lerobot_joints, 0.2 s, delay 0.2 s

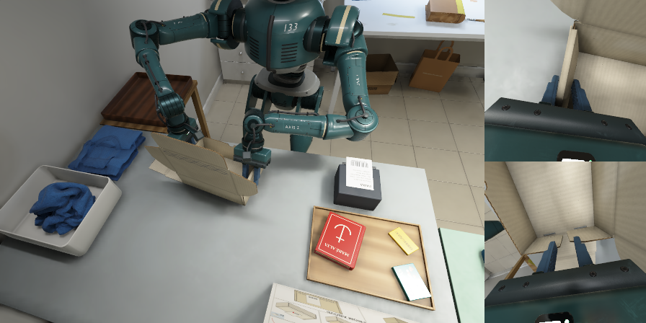R joints 103 31 -113 86 103 -75 -39, 514 -154 85, 1 0 -100, 100 1 1, 33. L joints 68 24 -79 99 46 -91 69, 517 76 38, 42 7 -90, -1 -100 -9, 26. Torso joints 353. Base. Camera 914 293 734, -52 -32 -79, -42 91 -9
{"right_j1.pos": 103.3, "right_j2.pos": 30.7, "right_j3.pos": -113.1, "right_j4.pos": 86.3, "right_j5.pos": 103.1, "right_j6.pos": -74.7, "right_j7.pos": -39.1, "right_grip.pos": 30, "left_j1.pos": 68.4, "left_j2.pos": 24.3, "left_j3.pos": -78.6, "left_j4.pos": 98.9, "left_j5.pos": 46.0, "left_j6.pos": -91.2, "left_j7.pos": 69.0, "left_grip.pos": 24, "t1.pos": 352.6, "forward.pos": 0.0, "left.pos": 0.0, "turn_left.pos": 0.0}

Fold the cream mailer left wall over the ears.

{"right_j1.pos": 101.2, "right_j2.pos": 30.1, "right_j3.pos": -114.0, "right_j4.pos": 84.8, "right_j5.pos": 102.7, "right_j6.pos": -73.6, "right_j7.pos": -39.8, "right_grip.pos": 34, "left_j1.pos": 67.0, "left_j2.pos": 28.2, "left_j3.pos": -75.3, "left_j4.pos": 101.1, "left_j5.pos": 48.2, "left_j6.pos": -87.0, "left_j7.pos": 68.4, "left_grip.pos": 1, "t1.pos": 351.2, "forward.pos": 0.0, "left.pos": 0.0, "turn_left.pos": 0.0}
